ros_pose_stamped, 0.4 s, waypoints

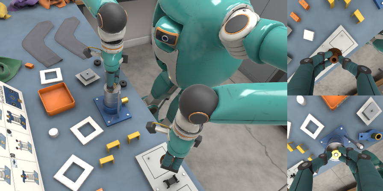R 388 102 140, 0 0 -100, -47 -88 0, 14, tips 0 -16 144, 12 15 146, -12 15 146. L 336 398 123, 0 0 -100, -70 -71 0, 11, tips 0 14 145, 12 -14 146, -12 -14 146. Base. Camera 560 542 629, -38 -55 -75, -88 45 12
right_pose: {position: {x: 0.3882, y: 0.1024, z: 0.1402}, orientation: {x: 0.970, y: -0.243, z: -0.001, w: 0.002}}
right_gripper: {position: 0.0139}
right_thumb: {thumb_x: 0.0000, thumb_y: -0.0156, thumb_z: 0.1441}
right_index: {index_x: 0.0115, index_y: 0.0154, index_z: 0.1456}
right_middle: {middle_x: -0.0115, middle_y: 0.0154, middle_z: 0.1458}
left_pose: {position: {x: 0.3356, y: 0.3977, z: 0.1227}, orientation: {x: 0.925, y: -0.380, z: -0.001, w: 0.001}}
left_gripper: {position: 0.0115}
left_thumb: {thumb_x: 0.0000, thumb_y: 0.0144, thumb_z: 0.1446}
left_index: {index_x: 0.0115, index_y: -0.0144, index_z: 0.1459}
left_middle: {middle_x: -0.0115, middle_y: -0.0139, middle_z: 0.1458}
base: {forward: 0.0000, left: 0.0000, turn_left: 0.000}

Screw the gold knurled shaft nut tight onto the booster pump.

right_pose: {position: {x: 0.3884, y: 0.1007, z: 0.1402}, orientation: {x: 0.770, y: -0.638, z: 0.000, w: 0.002}}
right_gripper: {position: 0.0000}
right_thumb: {thumb_x: 0.0000, thumb_y: 0.0054, thumb_z: 0.1340}
right_index: {index_x: 0.0115, index_y: -0.0017, index_z: 0.1393}
right_middle: {middle_x: -0.0115, middle_y: -0.0026, middle_z: 0.1387}
left_pose: {position: {x: 0.3354, y: 0.3977, z: 0.1221}, orientation: {x: 0.925, y: -0.380, z: -0.002, w: 0.001}}
left_gripper: {position: 0.0000}
left_thumb: {thumb_x: 0.0000, thumb_y: -0.0015, thumb_z: 0.1376}
left_index: {index_x: 0.0115, index_y: -0.0015, index_z: 0.1409}
left_middle: {middle_x: -0.0115, middle_y: -0.0020, middle_z: 0.1409}
base: {forward: -0.0001, left: 0.0002, turn_left: 0.000}
